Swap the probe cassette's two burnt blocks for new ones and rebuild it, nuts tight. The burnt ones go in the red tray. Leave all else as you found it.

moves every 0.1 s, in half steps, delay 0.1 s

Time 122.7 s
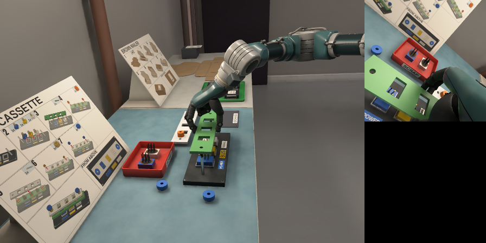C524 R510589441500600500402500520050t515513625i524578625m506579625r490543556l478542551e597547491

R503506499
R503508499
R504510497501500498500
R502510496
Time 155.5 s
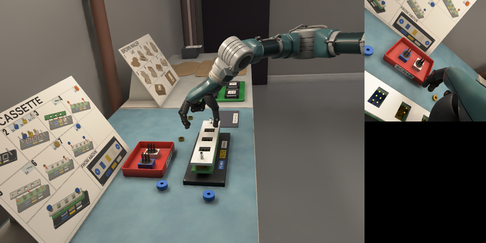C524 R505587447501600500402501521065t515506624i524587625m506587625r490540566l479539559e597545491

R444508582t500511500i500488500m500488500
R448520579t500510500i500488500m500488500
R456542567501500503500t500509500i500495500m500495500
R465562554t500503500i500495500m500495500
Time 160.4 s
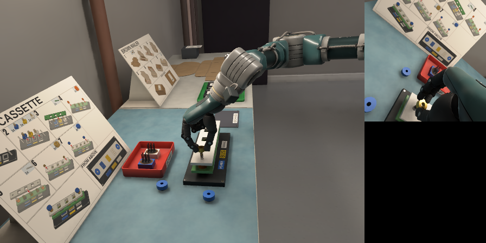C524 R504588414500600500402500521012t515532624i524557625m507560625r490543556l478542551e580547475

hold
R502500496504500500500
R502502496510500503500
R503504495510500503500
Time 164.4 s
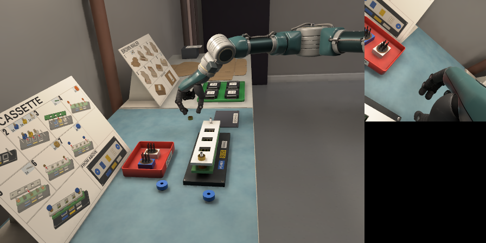C524 R500589481500600502402500520028t515525624i524568625m507569625r490540566l478539560e604545496

R494514613
R493522610
R494534598500502500500
R496552576
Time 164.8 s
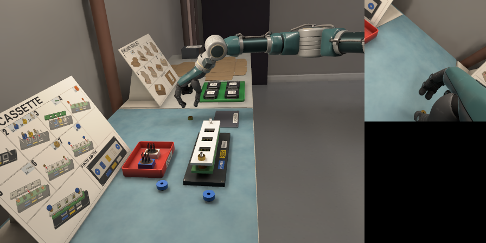C524 R499593505500600500402500521028t515525624i524568625m507569625r490540566l478539560e606546496

R498560548500500500500
R500552522
R502532505
R503514499
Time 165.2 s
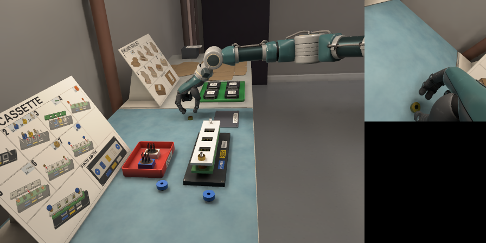C524 R498604514501600500402501521028t515525624i524568625m507569625r490540566l478539560e603550494

hold
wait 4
R502496496
hold
hold
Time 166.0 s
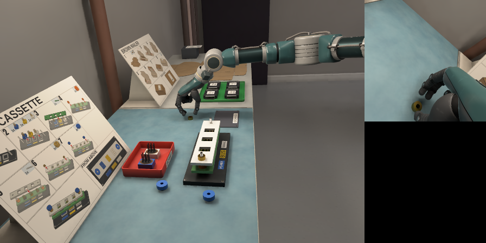C524 R498606514500600500402500521028t515525624i524568625m507569625r490540566l478539560e603551494

R504496497
hold
R504498497
R504508497
R504518497
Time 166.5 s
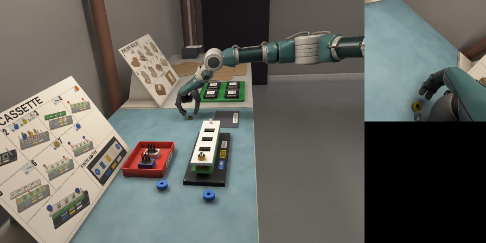C524 R498605514500600500402500521028t515525624i524568625m507569625r490540566l478539560e603551494

R503522499
R503518499t500502500i500498500m500498500
R502510496t500505500i500495500m500495500
R502504496i500495500
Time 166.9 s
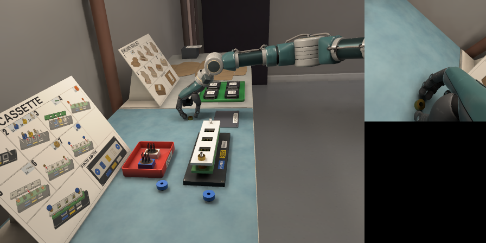C524 R499609514500600500402500521027t515526624i524568625m507568625r490540566l478539560e603553494

Rt500504500i500495500m500495500
Rt500504500i500495500m500495500
Rt500504500i500495500m500495500
Rt500499500i500494500m499500500
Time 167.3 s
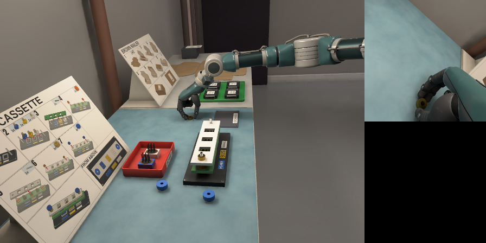C524 R498610514500600500402500521016t515531624i524562626m507562625r490540566l478539560e603553494

Rt500499500
Rt501506499i499498499m500497499
Rt501511497i498497498m500494498r500500497l501500498
Rt501508498i499498499m500496499
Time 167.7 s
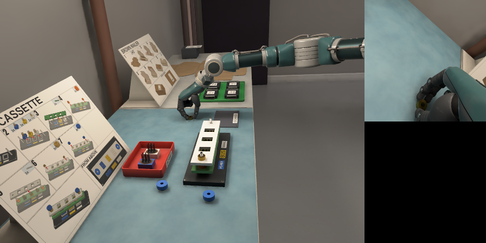C524 R498610514500600500402500521014t515531625i524557626m506561625r490540566l478539560e603553494

Rt500507498i499497499m500496499r500500497l501500497
Rt500507498m500495498r500500497
R502496496r500500497l501500498
R502480496r500500497l500500498e500488500
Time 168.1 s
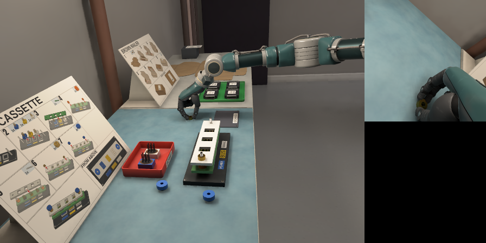C524 R498610514500600500402500521012t515532624i523558625m506561626r490540562l479539556e603553494

R504458497
R504434496r500501497l500501498
R504420491
R510412476
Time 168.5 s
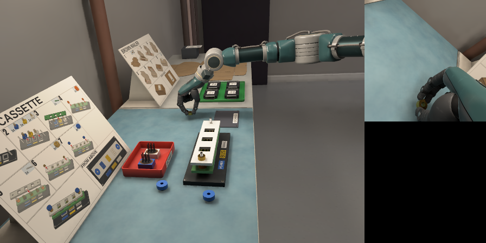C524 R499603514500600500402500521012t515532624i523558625m506560625r490540559l479540554e604550495

R518414455i500497499r500501499l500501498
R526434433
R533458416t499509498m500495498r499501499e526482515
R535482406500500500500t499510497i499496498m500494497r499501499l500501499
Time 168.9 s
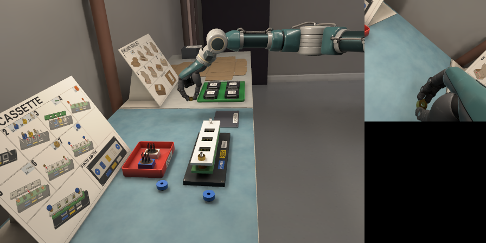C524 R501587506500600500402500521012t515532624i524558625m506560625r490541557l478541552e608544498

R537492402t500511497
R538500400m499493497r500501499
R537500402
R535502406
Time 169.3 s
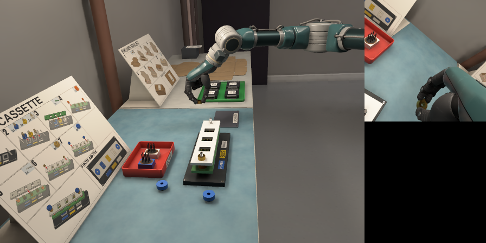C524 R508584486500600501402499521011t514532624i523557625m506560625r490542556l478542551e613543500

R533506416
R525512436
R517516457e496502498
R509514478e498500499
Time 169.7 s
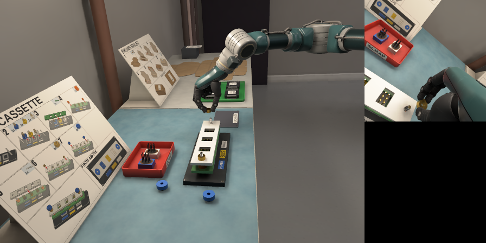C524 R514586469500600500402500521011t514532624i523557625m506560625r490543556l478542551e614544500

R503506490e500500500
hold
hold
Ri500497500
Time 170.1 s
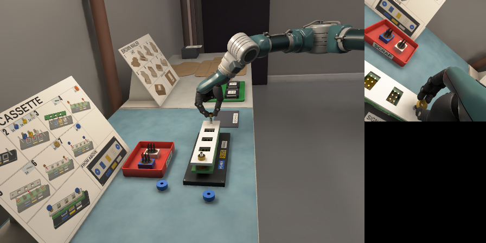C524 R515588467500600500402500521011t514532624i523557625m506560625r490543556l478542551e613544500

hold
hold
R502500496504500500500
R502502496509500500500
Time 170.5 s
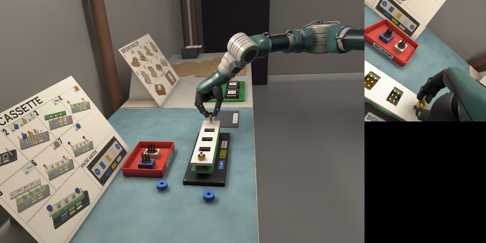C524 R515588467500600500402500521011t515533624i524557625m506560625r490543556l478542551e613544500

R503506495509500500500
R502508496
R502510496
R501510498
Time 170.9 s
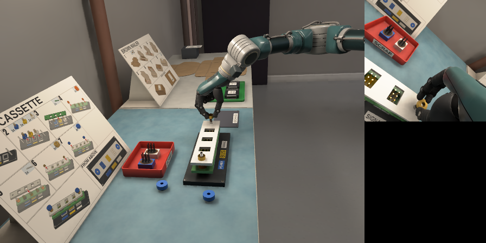C524 R515589466500600505402499521011t515533624i524557625m506560625r490543556l478542551e612544499

R501510498
R504510497
R504510497
R503510499
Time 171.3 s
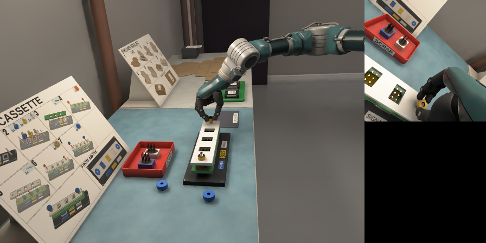C524 R515592466500600505402499521011t515533624i524557625m506560625r490543556l478542551e612545499

R501510498
R502508496
R502504496
hold
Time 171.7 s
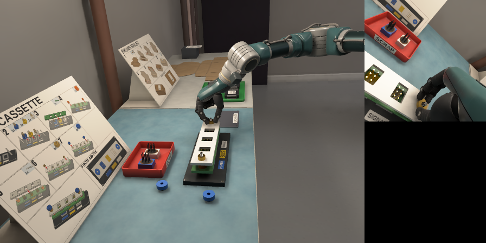C524 R515594466500600505402499521011t515533624i524557625m506560625r490543556l478542551e612546499

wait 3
R503502499
hold
hold
R501500498501500498500t500505499i500499500m500496499
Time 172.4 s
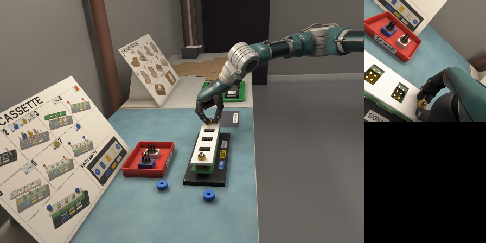C524 R515594466500600505402499521011t515533624i524557625m506560625r490543556l478542551e612546499

Rt500499500i500499500m500499500
Ri500501500m500501500
Rt500499500i500502500m500502500
R504500497t500499500i500504500m500503500
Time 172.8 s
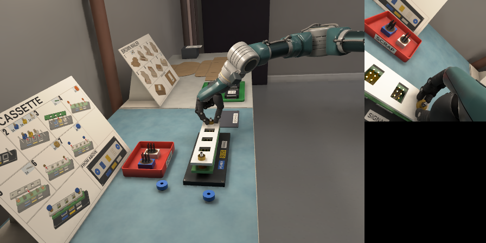C524 R515594467501600505402500521013t514530625i524557625m506561626r490543556l478542551e612546499

Rt500497500i500504500m500503500
Rt500493500i500512500m500506500r500500503l501498502
R501494498t501492500i500512500m500504500r500499504l500499502
R501480498t501493500i499511500r500497504l500498505
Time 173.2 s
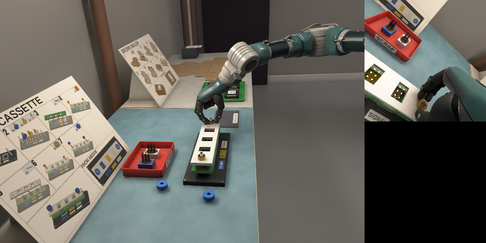C524 R515594466501600505402500521021t514528624i524562625m506566626r490543557l478541551e612546499

R501462498t501498500i499504500r500498505
R503446499t500502500i500498500r500500504
R493448483499498502500t500497500i500502500m500507500r500500504l501500502
R476468455498492499500t500496500r500500502e463486484
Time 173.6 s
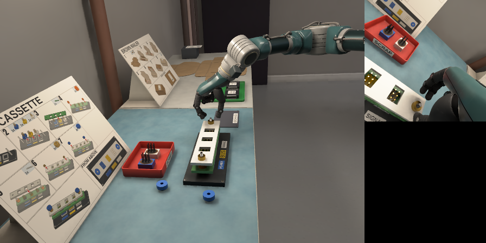C524 R515588467501600505402500521032t515523624i523571625m506568626r490540563l478539556e612544499

R456490427498488499500i500504500r500500502l501500502
R446504411500486500500l500500502
R444510406497486501500
R447514405497486501500
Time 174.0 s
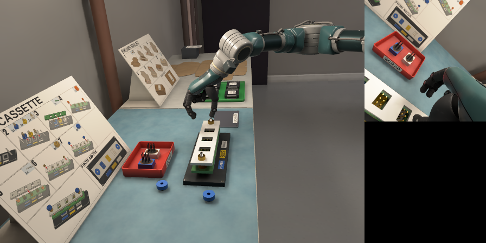C524 R507584454501600504401500514040t515519624i523575625m506575626r490540566l479539559e601543494

R446512406497484501500
R445512404499484502500
R444514406497484501500e435508432
R445514404497484501500e441504431
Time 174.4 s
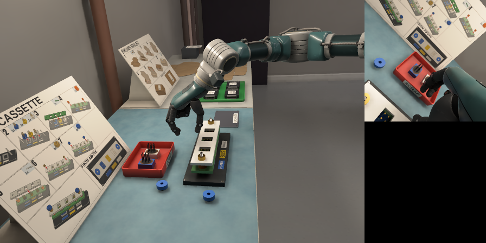C524 R495587435501600502400500503041t515519624i523575625m506575626r490540566l478539559e586546482

R446518406497486501500
R447526409499486502500
R455540420499488502500
R466554438499490502500
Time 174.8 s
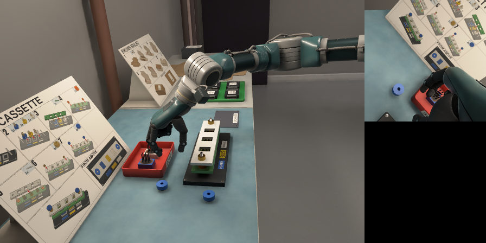C524 R482592416501600501400501492041t515519624i523575625m506575626r490540566l478539559e574547467

R479558461499494502500
R491550482499496502500
R498532495
R501514498
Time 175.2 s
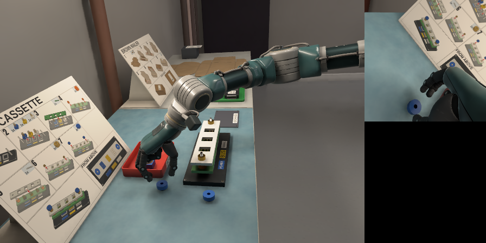C524 R477603407501600500401501486041t515519624i523575625m506575626r490540566l478539559e570553457

hold
hold
hold
R503510499
R504520500e499504497
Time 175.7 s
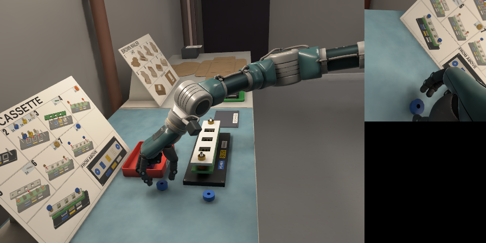C524 R477605407500600500401500486041t515519624i523575625m506575626r490540566l478539559e570554457

R504524500
R503518499t500503500i500498500m500497500
R504512497t500506500i500496500m500494500
Ri500496500
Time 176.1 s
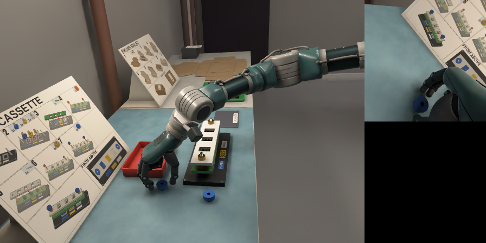C524 R477609407500600500401500486040t515520624i523575625m506574626r490540566l478539559e570555457

Rt500505500i500496500m501494500
Rt500504500i500496500m501494500
Rt500504500i500496500m500494500
Rt500499500i500496500m500499499
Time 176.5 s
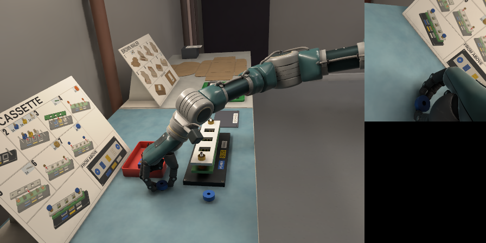C524 R477610407500600500401500486027t515526625i523569625m507567626r490540566l478539559e570556457

Ri500496500
Ri500496500
Ri500496500
Rt500505499i500499500m500499500
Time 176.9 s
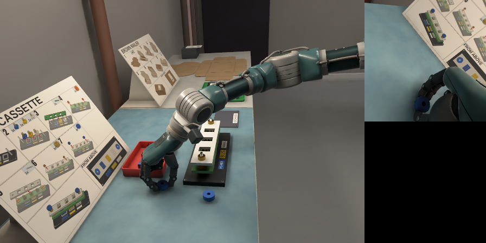C524 R477610407500600500401500486026t515524625i524565625m507566625r490540566l478539559e570556457

Rt501512497i499497499m499496499r500500498l501500499
Rt501518496i499494498m499493498r500500497l501500497
Rt501517495i499492497m500492497r500500497
Rt501511498i499493498m500494498r500500497l501500497
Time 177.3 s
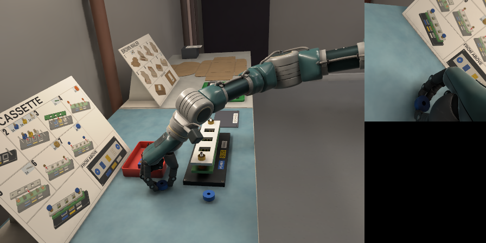C524 R477609407500600500401500486022t515528624i523565626m506565625r490540564l479539558e570556457

Rr500500497
Rr500500497l500500498
Rt501512497m500495498r500500497l500500498
R503496499
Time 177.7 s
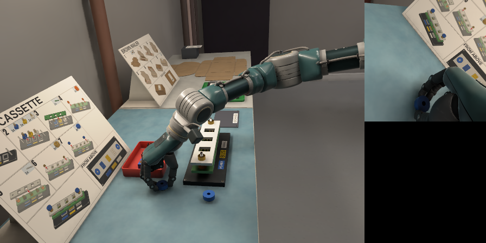C524 R477610407500600500401500486022t515527624i523564625m506564625r490540561l479540555e570556457

R503480499r500501497l500501498
R501460498
R502434496
R504420500r500501499l500501499
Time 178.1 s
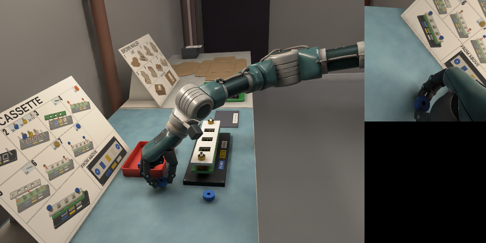C524 R477606407500600500401500486022t515527624i523564625m506564625r490541557l479540552e570554458

R511410514500498500500
R523418534500496500500e513460537
R538446559500492500500r499501499
R551476577500490500500
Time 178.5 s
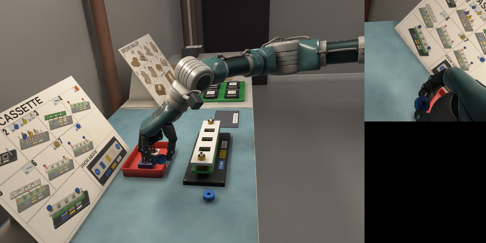C524 R479589410500600500401500485022t515527624i523564625m506564625r490542557l478541551e571546462

R557496588500488500500t501514496i499492498m500494498
R557498588500488500500t501516495m500493497r500501500
R556500586499488497500t501517495i499491497
R556498586499488497500t501514497i499492498m500494498e567498564
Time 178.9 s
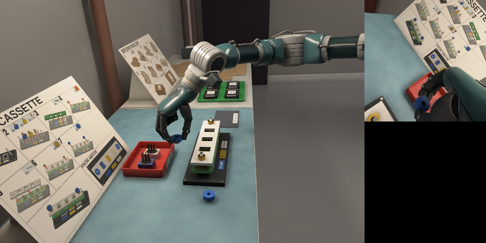C524 R490586428499600500403499477022t515528624i523565625m506564625r490543556l478541551e583547479

R558500586501488498500t501512497i499493498m500495498e572494562
R557500588501488498500
R557500588500488500500t501511497
R556498586500488500500t501512497
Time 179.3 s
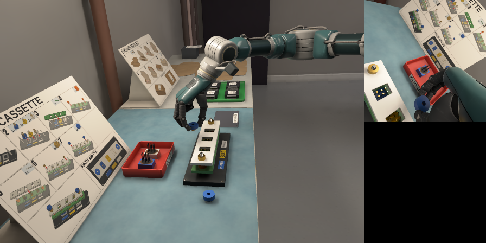C524 R502586446500600500405500469022t515527624i524564625m507564625r490543556l478541551e598546492

R551498577500488500500
R543500566501490498500
R532506549501494498500
R521508530500496500500
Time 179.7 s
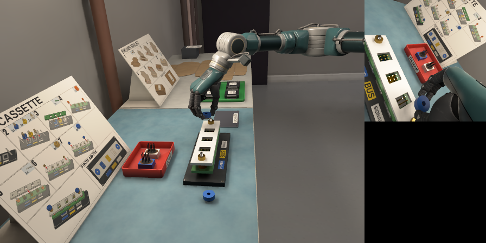C524 R512586463499600500408500461022t515527624i524564625m507564625r490543556l478541551e612546499

R512506512
hold
R504500497501500498500
hold
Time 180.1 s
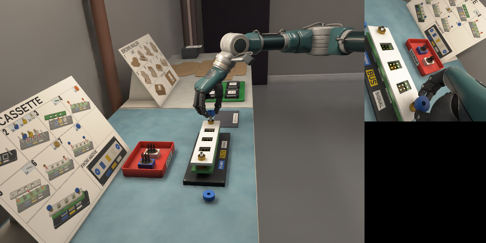C524 R515588467499600500409499460022t515527624i524564625m507564625r490543556l478541551e616546501

R501498498
hold
R501500498
R502502496
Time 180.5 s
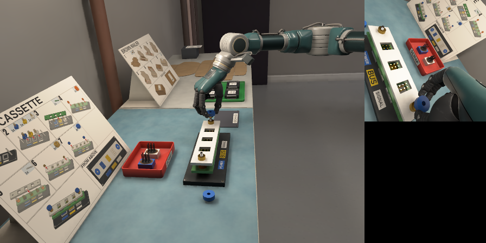C524 R515588467500600500409500460022t515527624i524564625m507564625r490543556l478541551e615546501

R502506496
R502508496
R503510499
R503510499
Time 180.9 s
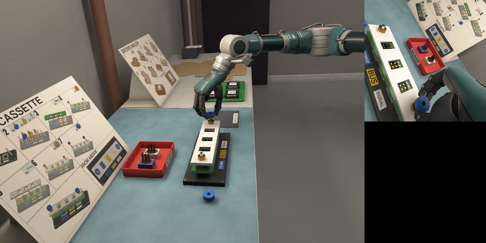C524 R515589467500600500409500460022t515527624i524564625m507564625r490543556l478541551e615547501

R503506499
Rt502512497
Rt502514496i499492497m499494498
Rt502516496i499491497
R503502499500506500500t502517495m500493498
R501502498500532500500m500493498
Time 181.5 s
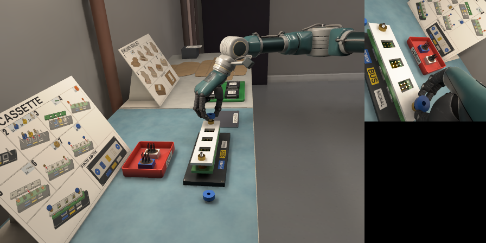C524 R515590467500600500409500460021t515527624i524564625m506564625r490543556l478541551e615547501

R502500496500560500500
R502500496500574500500e502492501
R501500498502576501500
R501500498502576501500
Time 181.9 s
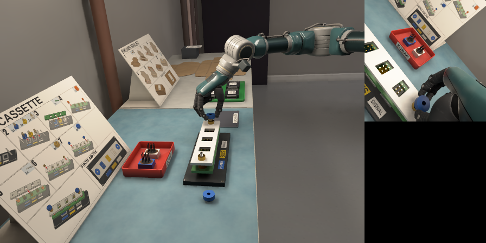C524 R515590467500600500400500493021t515528624i524564625m506564625r490543556l478541551e616546501

R501500498502568501500t502511497i499493498m500495498
R501498498500542500500t500503500i500498500m500499500
Rt500499500i500501500m500501500
Ri500502500m500502500
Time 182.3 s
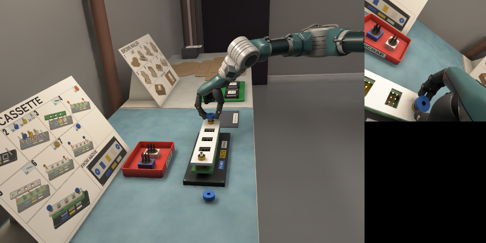C524 R515590467500600500407500537022t515527624i524564625m506564625r490543556l478541551e611547499

R506498496t500499500i500503500m500502500
R518500491t500498500i500503500m500503500
R531500491t500495500i500506500m500507500r500499502l500499501
R537500507t500491500i499510500m500510500r500498503
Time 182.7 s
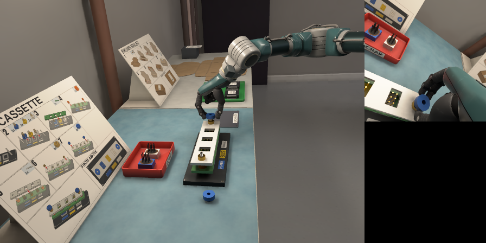C524 R516590467500600500407500538029t515525625i525569625m506568625r490543556l478541551e612547499

R540502522i498507499m500507499r500497504l501498505
R548502517m500504499r500499506l501499504
R548500493i497494500m500501500
R536500449i498490500m500498500r500500504l500500502e500498500
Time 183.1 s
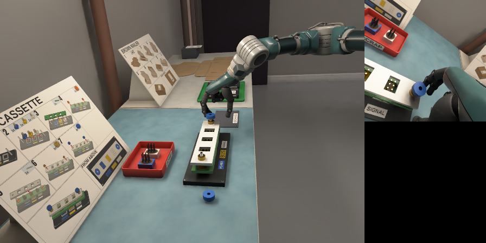C524 R523590470500600500407500538052t515516624i524588625m506579625r490540561l479539555e619546502

R515500420i500487500e466502488
R476500417i503490500r500500502l500500502e440508477
R445500448i503498500e435508473
R446506491i502501501l500500502
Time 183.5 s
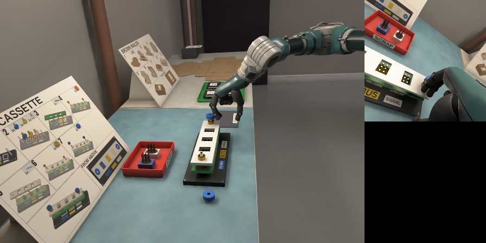C524 R527590459499600500408499539044t515516624i522575625m505573624r490540565l478539558e615546501

R467504531i501502500m501503501
R494498548i500502500m500501501l501500501
R508496551
R519498552
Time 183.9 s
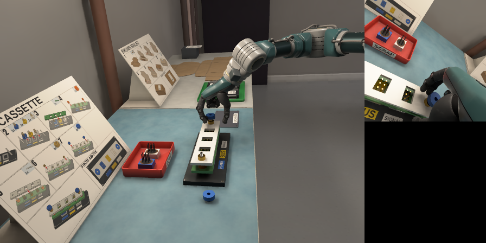C524 R518591461500600500407500537047t515516625i524577625m508580626r490540566l478539559e611547499

R531500542m498493499
R544500519i499496500m499495499
R549500491i498492500m500499499
R537498447i499490500
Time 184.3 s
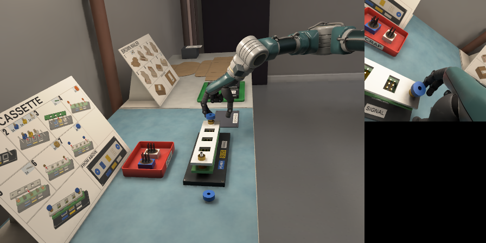C524 R523591470500600500407500538050t515516624i524585626m506577626r490540566l479539560e619546502

R514498418i500489499m500501500
R475500419e440506477
R449504450i501501500
R448506492i501503501m502505502
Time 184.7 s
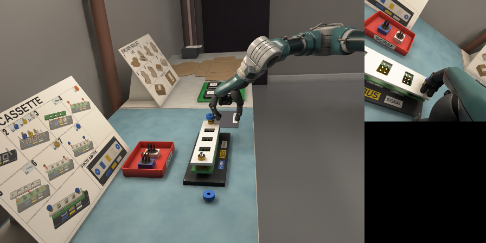C524 R526590459499600500408499538042t515516624i523573625m505573624r490540566l479539560e615546501

R468504529i501504501m501506502
R490498547m500501500
R508496551
R522498551
